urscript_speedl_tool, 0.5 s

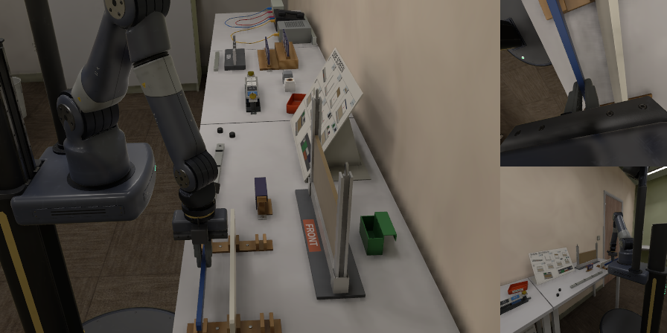R -126 726 888, 0 100 0, 100 0 2, 8. Base. Camera 801, -2 49 87, 100 4 0

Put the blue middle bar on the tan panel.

speedl(in_tool([0.055, 0.129, -0.180, 0.00, 0.00, 0.00]), a=5)
rq_move(255)
set_base([0.000, 0.000, 0.000])
